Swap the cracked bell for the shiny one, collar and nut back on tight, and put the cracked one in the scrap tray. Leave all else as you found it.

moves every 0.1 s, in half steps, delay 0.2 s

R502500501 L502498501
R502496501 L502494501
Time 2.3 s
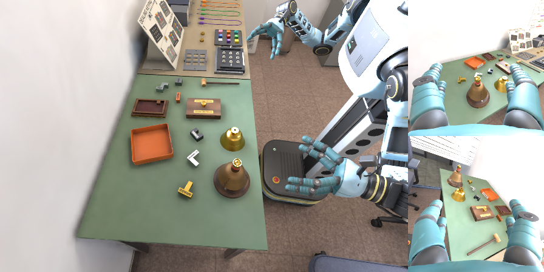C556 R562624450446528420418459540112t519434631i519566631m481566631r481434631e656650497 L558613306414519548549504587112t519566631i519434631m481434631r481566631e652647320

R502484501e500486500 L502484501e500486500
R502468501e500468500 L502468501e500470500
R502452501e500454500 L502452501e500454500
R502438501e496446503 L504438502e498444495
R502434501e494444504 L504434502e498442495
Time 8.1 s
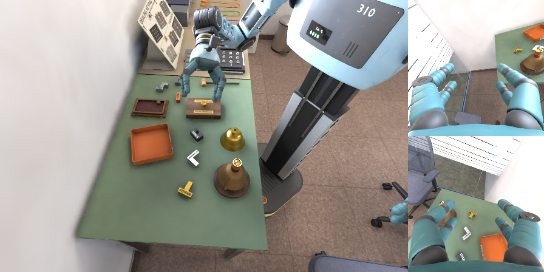C556 R494607356484554418403478505062t519462631i519540631m481540631r481460631e540619454 L583596263417552481507543590063t519539631i519459631m481459631r481541631e665612323

R452562516530568470500t500505500i500488500m500488500r500512500 L377560568460550445500t500488500i500512500m500512500r500488500
R451564518528568469500t500505500i500495500m500495500r500505500 L378560594462552446500t500494500i500511500m500511500r500489500
R450564520527568469500i500495500m500495500r500505500 L394560619467554446500t500496500i500506500m500506500r500494500e433418342
R452562521525566468500t500508499i500491498m500491498r500509498 L416562635468556446500t500498499i500502499m500502499r500498499e398442367
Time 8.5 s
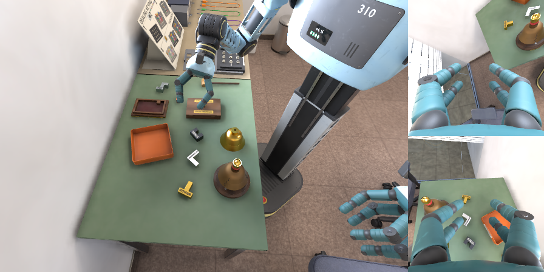C556 R487616358468569435406488533041t519472631i519529631m481529631r481471631e539621446 L565605271430570487540553575040t519526631i519470632m481470632r481530632e664602299

R454558520521562470500t500501499i500498499m500498499r500502499 L442562639473558446500t500494498i500507498m500507498r500493498e372482412
R462552519518556473500t500499500 L455562636477560448500t500499500i500502500m500502500r500498500e353520454
R470542516513546478500i500502501m500502501r500498501 L448560624480564450500e334538485
R479530512511534483500 L432560611482568451500
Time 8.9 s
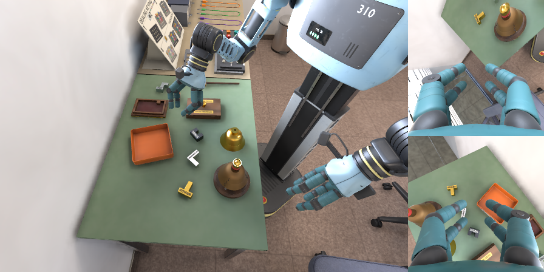C556 R478628362462584460425498567033t519476631i519525630m481525630r481475630e537622437 L551617295454588492578545544028t519521630i519477630m481477630r481523630e645598283

R488518507505520489500 L416560601486570451500t500501500e314518511
L410558596490570453500e318486511
R498502504501504498500 L414554589494566454500e335462510
L423550578497560461500e354452515
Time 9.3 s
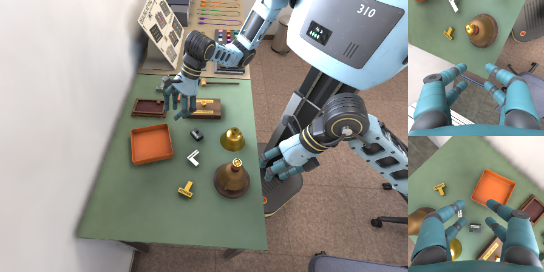C556 R475632363464588470436500577035t519474631i519526631m481526631r481475631e536622432 L541626310475597497596526513031t519523631i519476631m481476631r481524631e616602284

L439540559500548469500e386460522
L456528543502534479500
L474516525502520487500
hold
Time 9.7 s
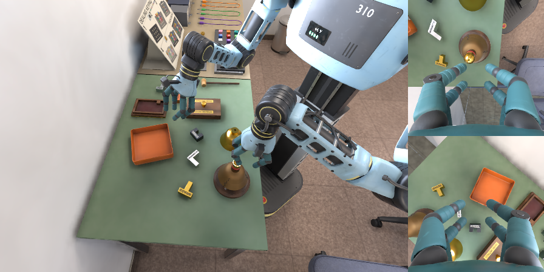C556 R475632364464588470437500578035t519474631i519525631m481525631r481475631e536622432 L530634322496600499598503480031t519523631i519476631m481476631r481524631e596596287

hold
hold
hold
hold
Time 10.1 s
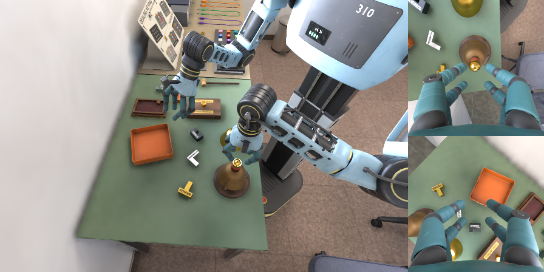C556 R475632364464588470437500577035t519474631i519525631m481525631r481475631e536622432 L527636325500600500597500474031t519523631i519476631m481476631r481524631e593595288

hold
hold
R504498502 L504498502
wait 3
L502502501500518500500t500495500i500506500m500506500r500494500
L502504501499540502500
L502506501499570502500t500495500
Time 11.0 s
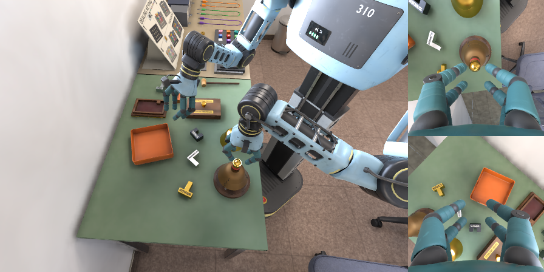C556 R475632364464588470437500577035t519474631i519525631m481525631r481475631e536622432 L527636325500600500595500470026t519521631i519479631m481478631r481521631e593595288

L502510501500594500500t500497499i500505498m500505498r500495498
L500512500500614500500t500499500i500501500m500501500r500499500
L500514500500626500500
L500514500500632500500
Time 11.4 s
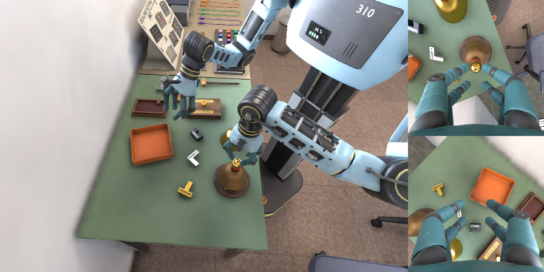C556 R475632364464588470437500577035t519474631i519525631m481525631r481475631e536622432 L527637325500600500574500433018t519517630i519483631m481483631r481517631e593593287

L502514501500636500500
L502514501500636500500
L502514501500636500500
L499514502500636500500
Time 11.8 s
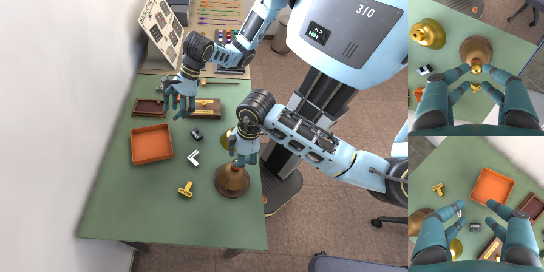C556 R475632364464588470437500577035t519474631i519525631m481525631r481475631e536622432 L527640325500600500508500400019t519518631i519482631m481482631r481518631e592589285

L500516500500636500500
L499516502500636500500
L502518501499636502500
L502520501499636502500
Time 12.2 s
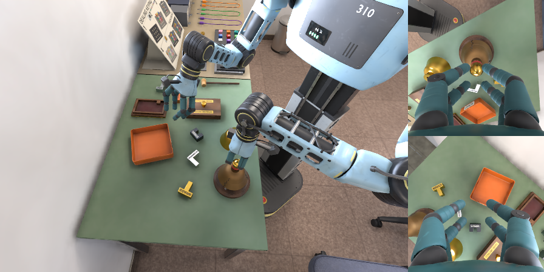C556 R475632364464588470437500577035t519474631i519525631m481525631r481475631e536622432 L527643325500600500430500429019t519518631i519482631m481482631r481518631e591586283

L502522501499636502500
L502524501500628500500
L502522501500616500500
L502518501500592500500
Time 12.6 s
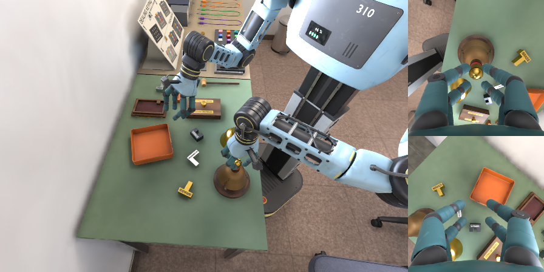C556 R475632364464588470437500577035t519474631i519525631m481525631r481475631e536622432 L527646325500600500401500486019t519518631i519482631m481482631r481518631e590584283

L502514501499568502500
L502508501499540502500e496490498
hold
hold
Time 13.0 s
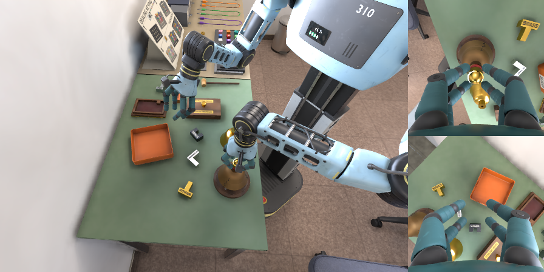C556 R475632364464588470437500577035t519474631i519525631m481525631r481475631e536622432 L526649325500600500405500530019t519518631i519482631m481482631r481518631e590583283

hold
hold
L503500499500498500500t500495500i500506500m500506500r500494500
L503500499500496500500
L503500499500494500500t500495500i500506500m500506500r500494500
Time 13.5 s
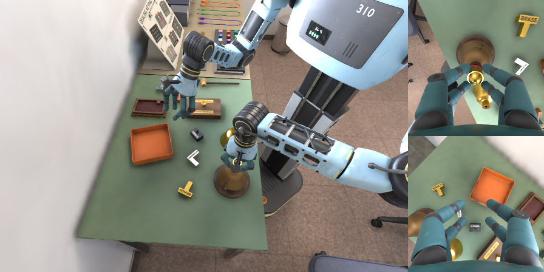C556 R475632364464588470437500577035t519474631i519525631m481525631r481475631e536622432 L526649325500600500405500533018t519517631i519483631m481483631r481517631e589582283

L503498499500494500500t500495500i500506500m500506500r500494500
L503498499500494500500t500495500i500506500m500506500r500494500
L504498500500490500500t500495500i500506500m500506500r500494500
L504500502500472500500t500499500m500502499
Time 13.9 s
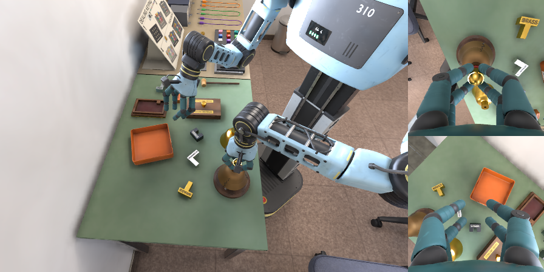C556 R475632364464588470437500577035t519474631i519525631m481525631r481475631e536622432 L527649325500600500404500529005t519510631i519490632m481490632r481510632e590582282

L502500501500448500500t500496498i500508496m500508496r500491496
L502500501500412500500t500491495i500515492m500515492r500485492
L502500501500382500500t500489494i500515491m500517491r500484491
L502498501500362500500t500491496i500514493m500515493r500486493
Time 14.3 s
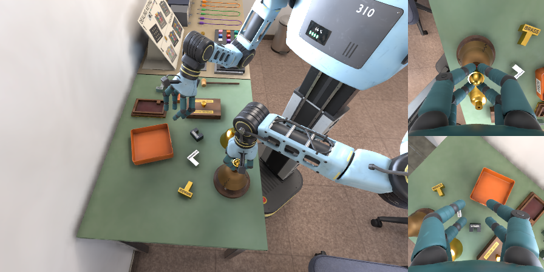C556 R475632364464588470437500577035t519474631i519525631m481525631r481475631e536622432 L527650325500600500400500497000t519508630i519494630m481493630r481506631e590583283

L502496501500354500500t500491496i500514492m500516492r500485492
L502496501500350500500t499492497i500515492m500518491r500483491
L502496501500350500500t499492496i500516491
L503496499500348500500
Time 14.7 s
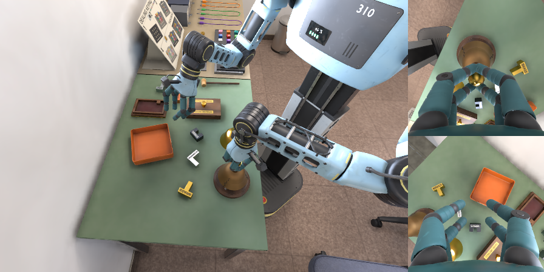C556 R475632364464588470437500577035t519474631i519525631m481525631r481475631e536622432 L527650325500600500426500433000t520504629i519496630m481495630r481505630e592588284

L503496499500348500500e508524511
L503496499500348500500
L503496499500350500500
L503496499500350500500
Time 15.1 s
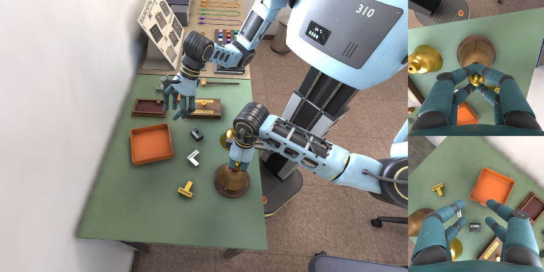C556 R475632364464588470437500577035t519474631i519525631m481525631r481475631e536622432 L527650325500600500501500400000t519504628i519496629m481496630r481504630e593592286

L504496500500348500500
L504496500500348500500
L504496500500348500500
L504496500500350500500
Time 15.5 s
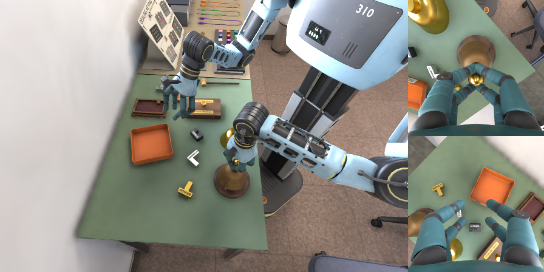C556 R475632364464588470437500577035t519474631i519525631m481525631r481475631e536622432 L527650325500600500576500434000t519504628i519496629m481496630r481504630e595598289

L504496500500350500500
L504496500502348501500e508530529
L504496502502348501500
L504496502500348500500
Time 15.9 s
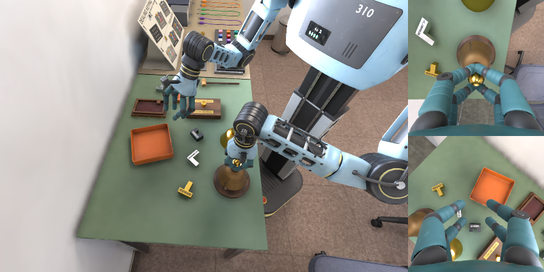C556 R475632364464588470437500577035t519474631i519525631m481525631r481475631e536622432 L527650325500600500599500513000t519504628i519496630m481496630r481504630e596603294

L504496502500350500500
L504496502500350500500
L504496502499350502500
L504496502499348502500
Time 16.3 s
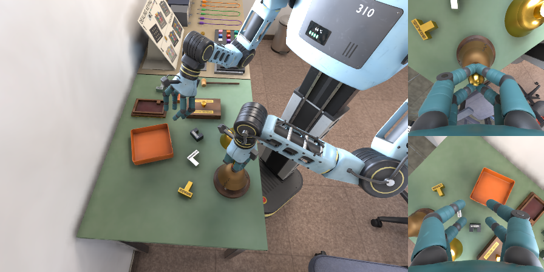C556 R475632364464588470437500577035t519474631i519525631m481525631r481475631e536622432 L527650324500600500556499583000t519504628i519496629m481496630r481504630e598609300

L504496502499348502500e505530549
L504496502500348500500
L504496502500356500500
L504496502500396500500
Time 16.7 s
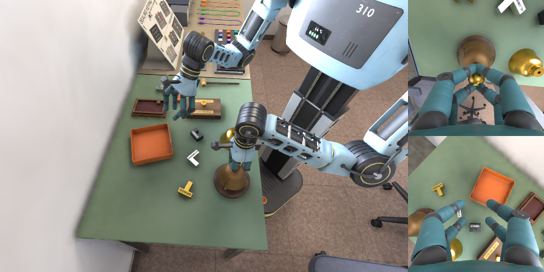C556 R475632364464588470437500577035t519474631i519525631m481525631r481475631e536622432 L527649324500600500475500597000t519504628i519496629m481496630r481504630e599614308

hold
hold
hold
L502496501499498502500
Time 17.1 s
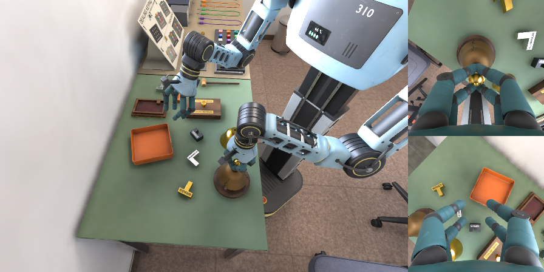C556 R475632364464588470437500577035t519474631i519525631m481525631r481475631e536622432 L527649324500600501435500576000t519504628i519497629m481496630r481504630e600616314

hold
hold
hold
hold
hold
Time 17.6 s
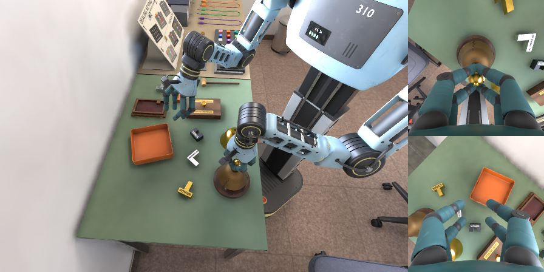C556 R475632364464588470437500577035t519474631i519525631m481525631r481475631e536622432 L527649324500600500435499576000t519504628i519496629m481496630r481504630e600616314

L502494501
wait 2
L502494501500502500500t499493497i500515492
L502494501500504500500t499497499i500509495m500509495r500491494
L502494501500506500500t499506501i500496499m500497499r500503499
L502494501500508500500t499512502i500488501m500488501r500511501
L504494502500522500500t499512502i500487501m500487501r500512501
L504494502500544500500t499511502i500487502m500487502r500512501
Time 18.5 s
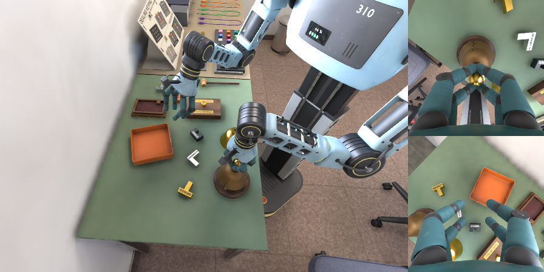C556 R475632364464588470437500577035t519474631i519525631m481525631r481475631e536622432 L527649325500600501437499578000t519508629i519493629m481493629r481508630e600616314

L504498502500582500500t500505501i500491501r500508501
L503500499500614500500t500501500i500498500m500498500r500502500e494476448
L501500498500638500500t500499500i500501500m500501500r500499500
L503500499500648500500
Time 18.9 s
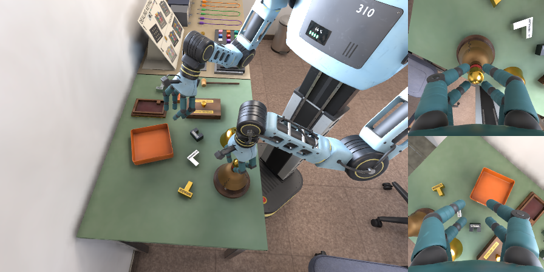C556 R475632364464588470437500577035t519474631i519525631m481525631r481475631e536622432 L527649325500600500479500598021t519518631i519481631m481481631r481519631e599614309

L503498499500652500500t500499500i500502500
L504498500500652500500
L503498499500652500500
L502500501500652500500
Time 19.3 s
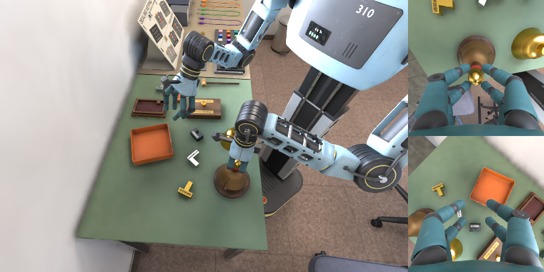C556 R475632364464588470437500577035t519474631i519525631m481525631r481475631e536622432 L527649325500600499559501580018t518517631i519483631m481483631r481517631e598609301

L502498501501652498500
L502498501501652498500
L503498499501652498500
L503498499500652500500e488458465
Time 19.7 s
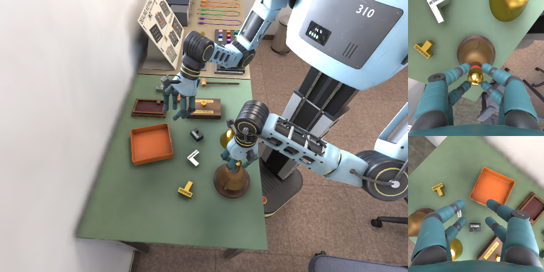C556 R475632364464588470437500577035t519474631i519525631m481525631r481475631e536622432 L527649325500600499598500519017t518517631i519483631m481483631r481517631e596603294

L503498499500652500500
L502498501500652500500
L502500501501652498500
L502500501501652498500
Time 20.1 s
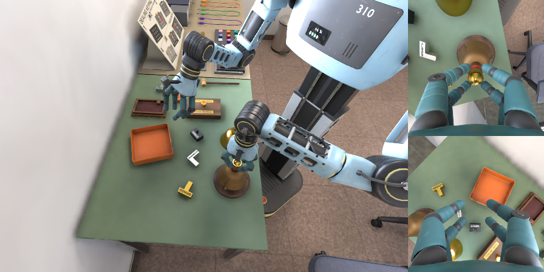C556 R475632364464588470437500577035t519474631i519525631m481525631r481475631e536622432 L527649325499600500579500438017t518517631i519483631m481483631r481517631e595597289

L502498501501652498500
L502498501500652500500
L503498499500652500500
L503498499500652500500
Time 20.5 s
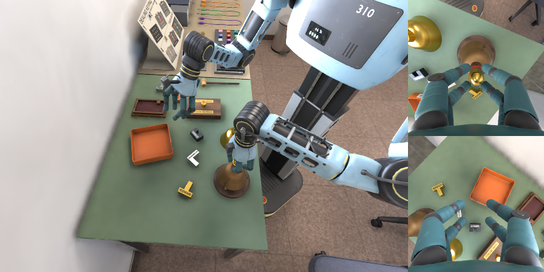C556 R475632364464588470437500577035t519474631i519525631m481525631r481475631e536622432 L527649325500600500495500400017t518517631i519483631m481483631r481517631e593592286

L502498501500652500500
L502498501500652500500
L502500501499652502500
L502500501499652502500
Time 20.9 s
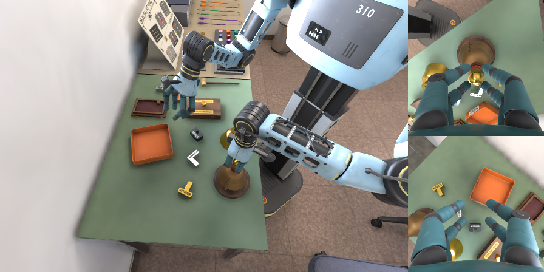C556 R475632364464588470437500577035t519474631i519525631m481525631r481475631e536622432 L527649325500600500428500430017t518517631i519483631m481483631r481517631e592587284

L502498501499652502500
L502498501500644500500
L502498501500606500500
hold
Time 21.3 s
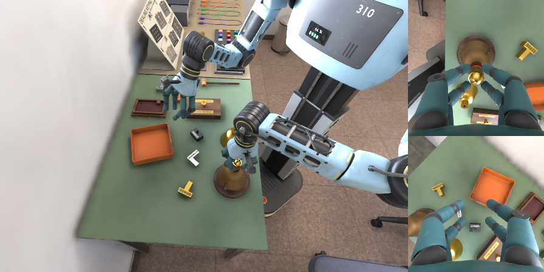C556 R475632364464588470437500577035t519474631i519525631m481525631r481475631e536622432 L527649325500600500401500516017t518517631i519483631m481483631r481517631e590583283

hold
hold
hold
hold
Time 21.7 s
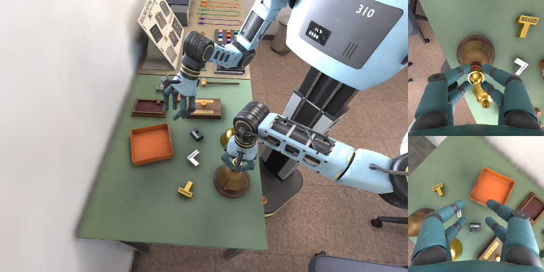C556 R475632364464588470437500577035t519474631i519525631m481525631r481475631e536622432 L527649325500600500405500532017t518517631i519483631m481483631r481517631e590582282

Lt500495500i500504500m500505500r500495500
L502500501500496500500
L502502501500494500500t500495500i500505500m500505500
L502502501500494500500t500495500i500505500m500505500r500495500
L503500499500494500500t500499500i500504500m500505500r500495500
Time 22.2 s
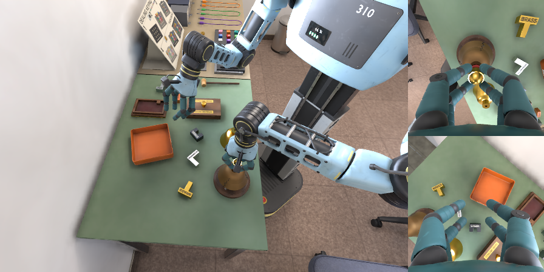C556 R475632364464588470437500577035t519474631i519525631m481525631r481475631e536622432 L527649325500600501405500531009t518513631i519487631m481487631r481513631e590582282

L503500499500490500500t500501500i500505500m500505500
L504500502500472500500i500499500m500505500r500500499e497498501
L502500501500448500500i500499500m500506500r500501500
L502500501500412500500t500495499i500505498m500505498r500494498
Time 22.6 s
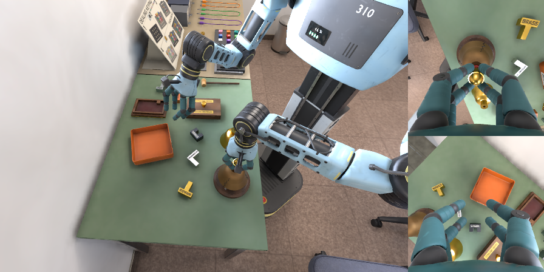C556 R475632364464588470437500577035t519474631i519525631m481525631r481475631e536622432 L527649325500600501403500525007t519513631i519490631m481491632r481510631e590583282

L502498501500382500500t500492497i500511496m500508495r500489496
L502498501500362500500t500490496i500514494m500512493r500486494
L502498501500354500500m500513493
L503498499500350500500t500492497m500512494
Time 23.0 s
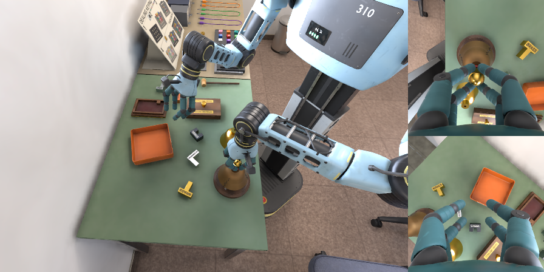C556 R475632364464588470437500577035t519474631i519525631m481525631r481475631e536622432 L527649325500600500409500459000t519509630i519493630m481493631r481507630e591585283

L503496499500350500500
L503496499500348500500
L503498499500348500500i500510495r500489495
L503498499500348500500
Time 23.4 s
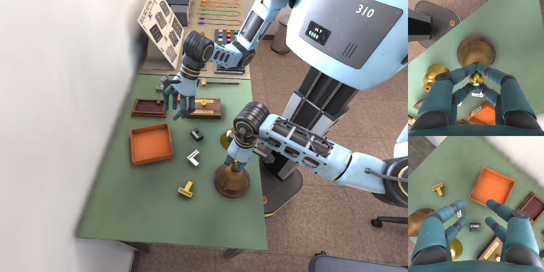C556 R475632364464588470437500577035t519474631i519525631m481525631r481475631e536622432 L527649325500600500460500408000t519507630i519494630m481493630r481506630e592590285

L503496499500350500500e506526514
L504496500500350500500
L504496500500348500500
L504496500500348500500
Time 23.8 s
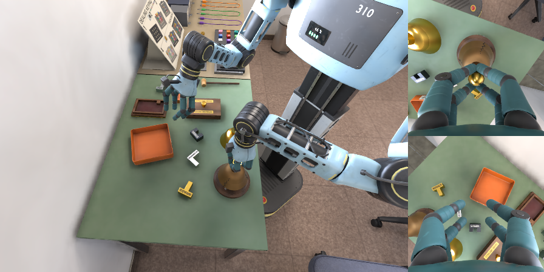C556 R475632364464588470437500577035t519474631i519525631m481525631r481475631e536622432 L527649325500600500542500409000t519507630i519494630m481493631r481506630e594595287

L504498500500348500500
L504498500502350501500
L504498500502350501500
L504496502500348500500
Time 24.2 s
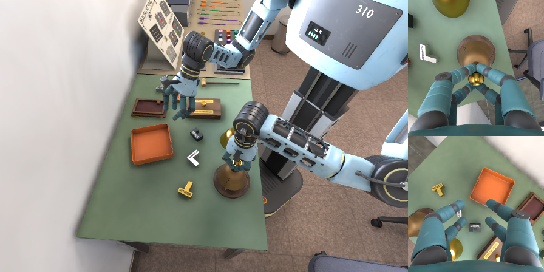C556 R475632364464588470437500577035t519474631i519525631m481525631r481475631e536622432 L526649325500600500596500471000t519507630i519494630m481493631r481506630e595600291

L504496502500348500500e507530530
L504496502500348500500
L504496502500350500500
L504496502500350500500
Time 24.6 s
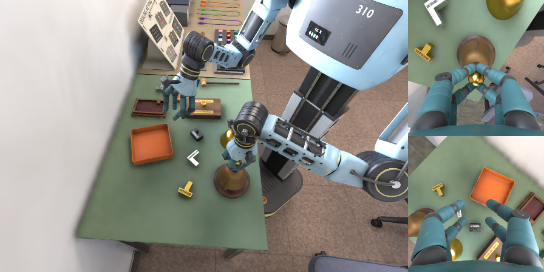C556 R475632364464588470437500577035t519474631i519525631m481525631r481475631e536622432 L527649324500600500585500553000t519507630i519494630m481493631r481506630e597605296

L504496502499350502500
L504496502499348502500
L504498502499348502500
L504498502500348500500e504528555
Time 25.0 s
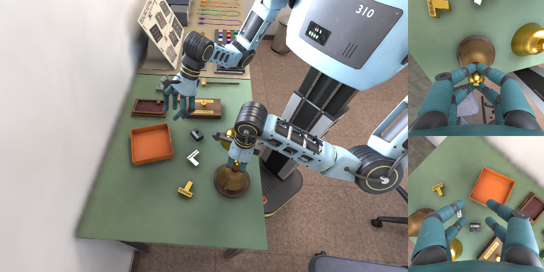C556 R475632364464588470437500577035t519474631i519525631m481525631r481475631e536622432 L527649324500600500517500598000t519507630i519494630m481493630r481506630e599611304

L504498502500356500500
L504498502500396500500
hold
hold
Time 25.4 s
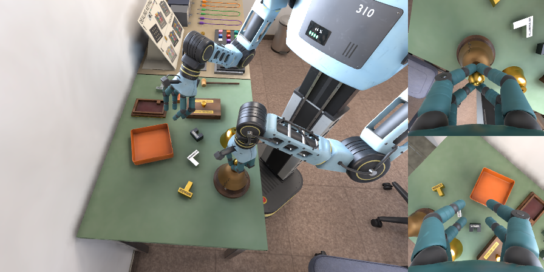C556 R475632364464588470437500577035t519474631i519525631m481525631r481475631e536622432 L527649324500600501443499582000t519507630i519494630m481494630r481506630e600616312

hold
L502496501498498499500t499497498i500506497m500508496r500493497
hold
hold
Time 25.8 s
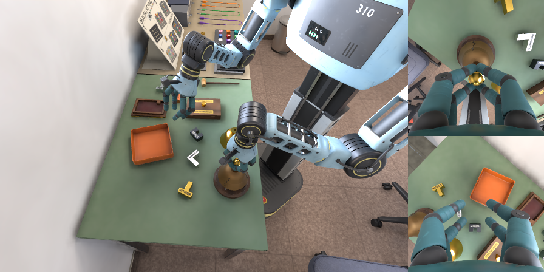C556 R475632364464588470437500577035t519474631i519525631m481525631r481475631e536622432 L527649324500600500435500576000t519508630i519494630m481493630r481506630e600616314

Lt499496499
Lt499497499i500505498m500507497r500495497
L502498501499502502500t499502500i500499500m500500499r500501499
L502498501499504502500t500507501i500492501m500493500r500508501
L502498501500506500500t500508501i500490501m500490500r500510501
L502498501502516501500t500508501i500489501m500490501r500511501
